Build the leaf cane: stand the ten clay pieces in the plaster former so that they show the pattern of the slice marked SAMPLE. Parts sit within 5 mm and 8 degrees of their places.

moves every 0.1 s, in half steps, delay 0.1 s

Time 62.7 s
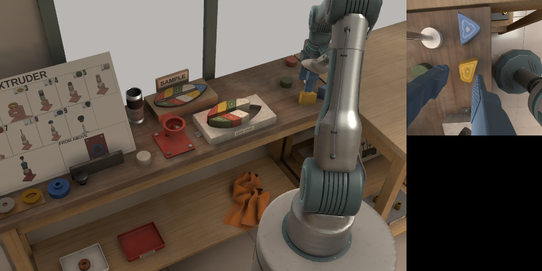C543 R590742564500600500512500401044e582622487

R499538496
R499540498
R499532496
R499520498500500500476
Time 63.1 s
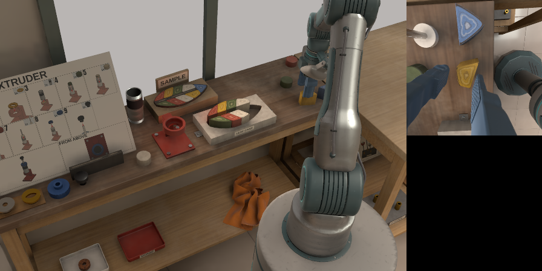C543 R590749564500600500514500401044e582625491

R500508500
R501500502
hold
hold
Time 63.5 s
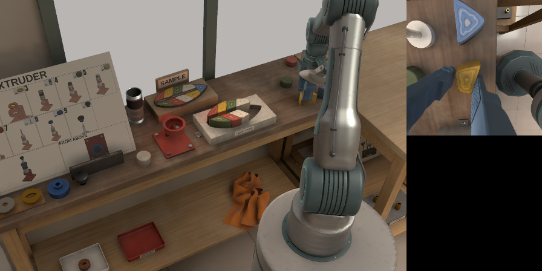C543 R590752564500600500514500401031e583626492

hold
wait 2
R499474498
R499450498
R498416499500504500500
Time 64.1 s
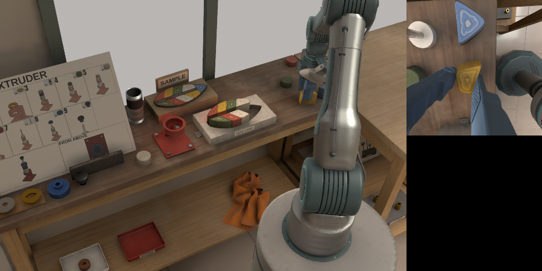C543 R590747564500600500514500401031e582624490

R494404495500510500500
R483416493501530502500
R469446486501552502500
R455476482501574504500
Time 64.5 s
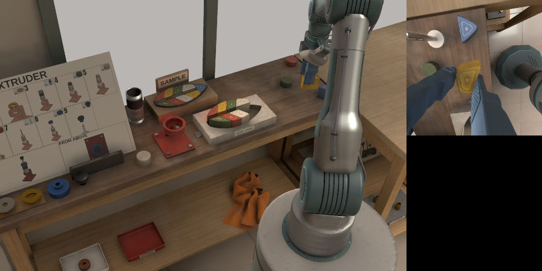C543 R587732563499600501494500400031e580619482

R448490480501586504500
R445496477502592506500
R443498475500594506500
R443496477500596508500
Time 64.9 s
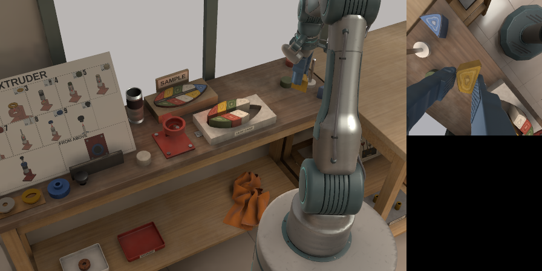C543 R576731559497600503437500423031e577616477

R445496477498596509500
R445496477497594509500
R443496477497594509500
R443496477497594509500
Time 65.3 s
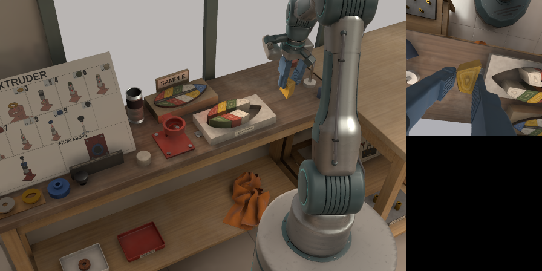C543 R564731555493600504403494478031e573614473

R443496477497596509500
R445496477495596510500
R445498477493594511500
R445498477493594511500
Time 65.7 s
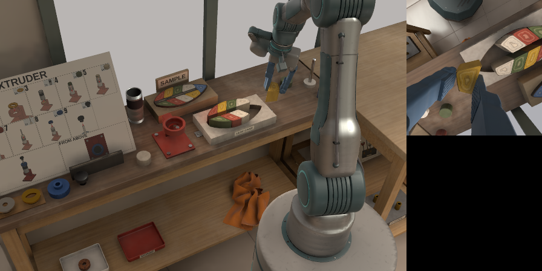C543 R553731550490599506411488543031e570613470

R446496479493592511500
R452498481493580511500
R464506484494562508500
R478528488495538506500
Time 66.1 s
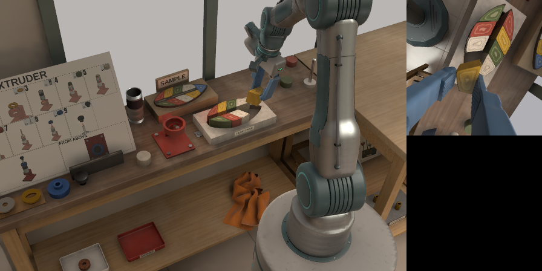C543 R543732547487599508448486584031e568612467

R489548493499518502500
R497550497
R499536498
R501516496
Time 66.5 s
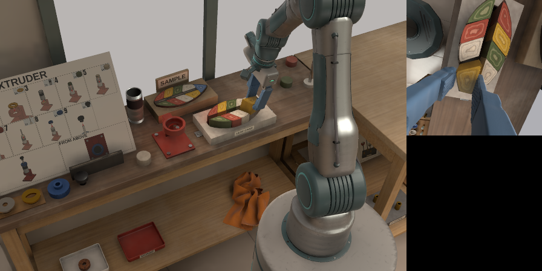C543 R542741547487599508455487588031e566614472

R501504496
hold
hold
hold
R499502498502500501500
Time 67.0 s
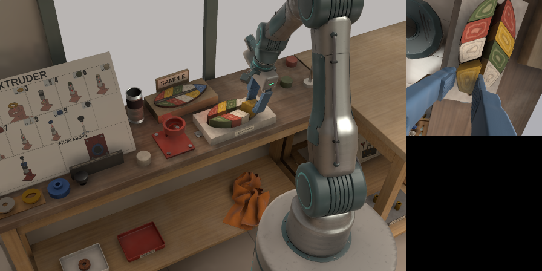C543 R542742546487599508455486588031e566614473

R497506497503498503500
R496508495505498503500
R496508495
R499508496
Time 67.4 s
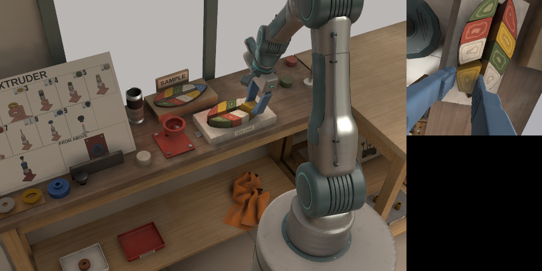C543 R541744546485598511454484587031e566615473

R499508498
R501508496
R498508494499500498500
R496510495496500493500
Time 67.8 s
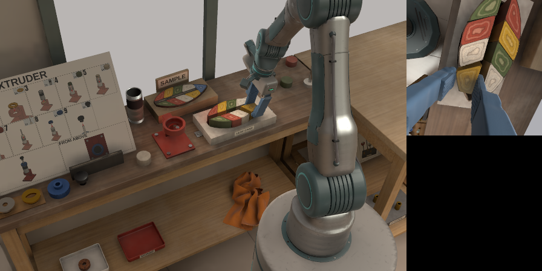C543 R541747546485598510454484587031e566615474

R497508497492500488500
hold
hold
R499498498500500500500
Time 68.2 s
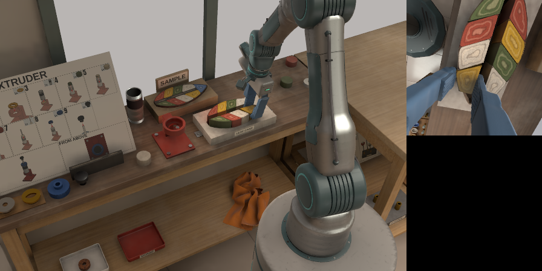C543 R541748545491599507454490588031e564617476

hold
hold
R499496498500500500510
R499496496500500500509
R499494496
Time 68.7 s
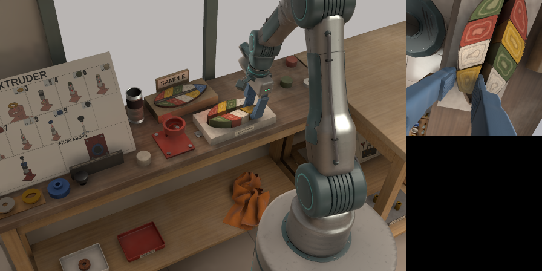C543 R541748546491599507453490588031e563617477

R501490496
R503470497
R503446495500498500500
R490414488502488499500
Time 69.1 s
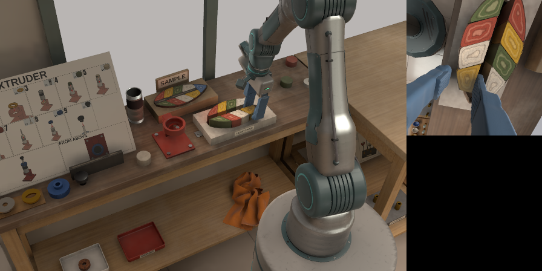C543 R541745545491599507453490588040e564615473

R471400479501474498477
R437418463503448495500
R403450448504422493500
R380480436504402493500
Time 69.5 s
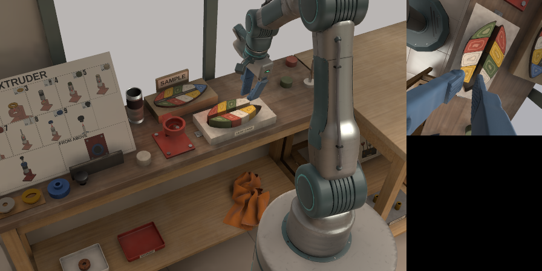C543 R533728540492599506433490573017e563610461

R373492432504396493500
R371498430502394493500
R368500429502392493500
R368500429503392495500
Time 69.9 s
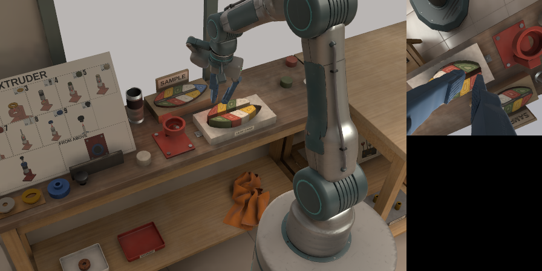C543 R507726527495600505401495510017e554611458

R370500428501392496500
R370498428501392496500
R368500429499392496500
R368500429499392496500
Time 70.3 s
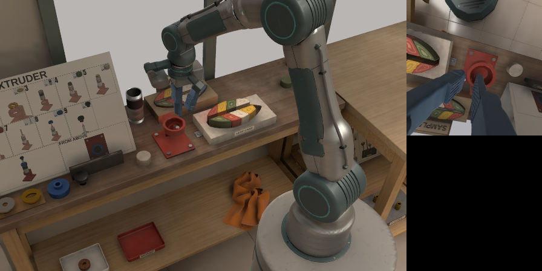C543 R481726512497600504420500440017e542614457

R369502431498392499500
R369508431498392499500
R371518430498394499500
R373544432498396499500
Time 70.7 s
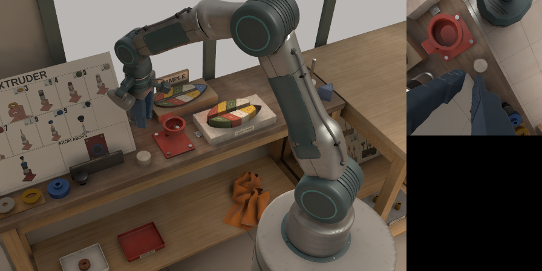C543 R455727498499600502483502401017e527621455

R383568437498402499500
R410570452498424499500
R440552468498450501500
R473524485499476502500
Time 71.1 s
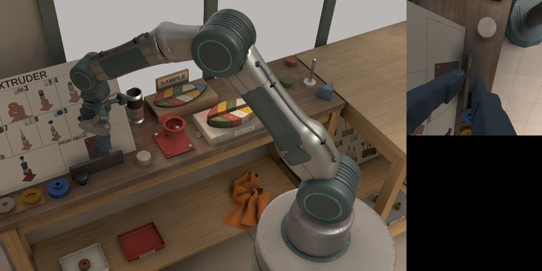C543 R433739487501600501542500409017e510632455

R493508496
R502500501499498502500
hold
hold
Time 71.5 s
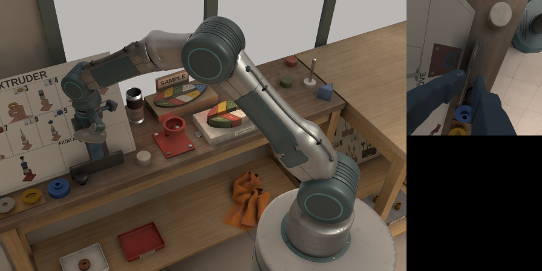C543 R431741485500600500549500413017e509633455

hold
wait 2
R505498503
hold
hold
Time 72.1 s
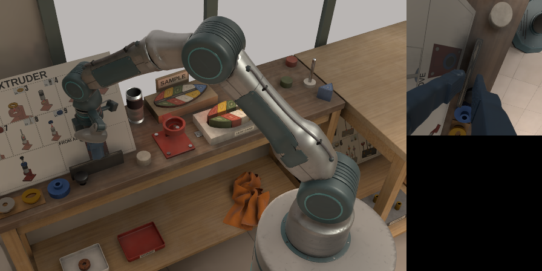C543 R431742486500600500549500413017e510633455

hold
R498510501500502500500
R496526501500504500500
R496540501
R500542500
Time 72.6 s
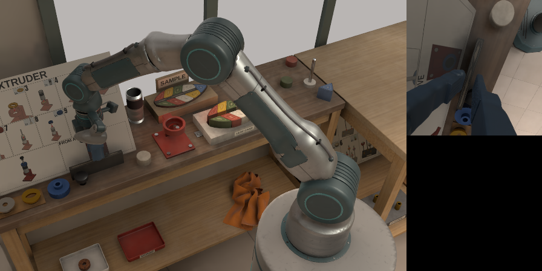C543 R430745486500600500547500412017e507636456

R504534499
R504520501501500502483
R503508503
R499500504
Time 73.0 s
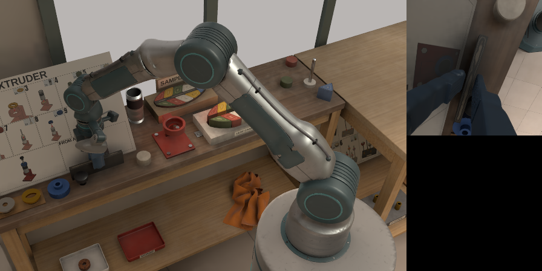C543 R431752486500600500547500412015e506637456

hold
R501498502
hold
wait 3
R502476499
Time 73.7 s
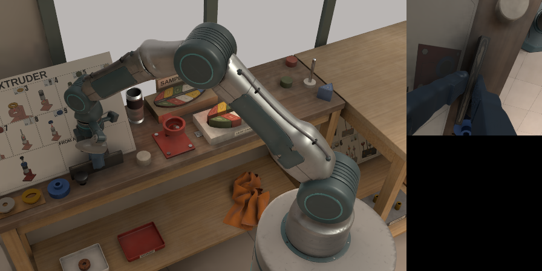C543 R430752487500600500547500412012e505638457

R504450501500502500500
R512412505500506500500
R528390510500516500500
R559378522500538500500
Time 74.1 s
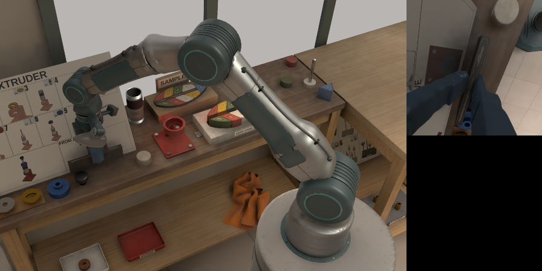C543 R431741487500600500544500410012e512631455

R592384535500560500500
R618410546500576500500
R631438553499586498500
R632470557499590498500
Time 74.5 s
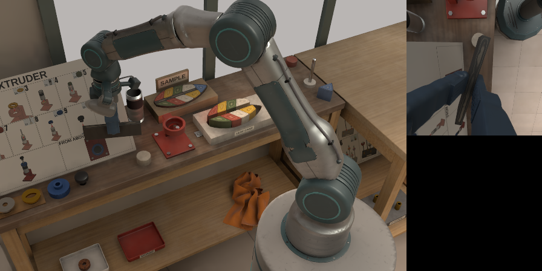C543 R450721494499600500503500400012e530618454

R629488562499590498500
R626498566501590498500
R623498570501590498500
R619498575501590498500
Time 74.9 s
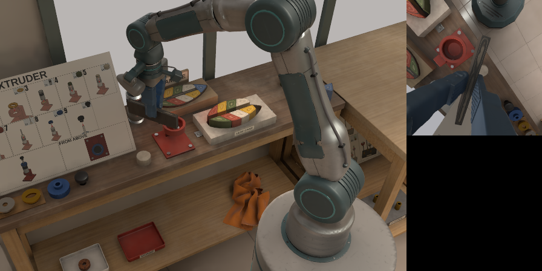C543 R475718507499600500444499417012e544613455

R613498579501590498500
R609498586501590498500
R605498592501590498500
R598498598501590498500
